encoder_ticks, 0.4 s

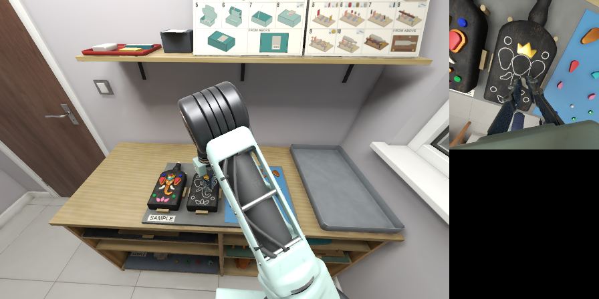R joints -41 43 -19 96 19 44 -23, 496 242 93, -1 0 -100, 59 -81 -1, 18. Torso joints 387. Base. Camera 5 139 734, 77 4 -64, 5 -100 0
1581,2539,1831,3139,2267,2554,1785,18,387,0,0,2048

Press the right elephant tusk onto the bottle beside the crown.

1579,2527,1828,3138,2261,2567,1790,1,387,0,0,2048
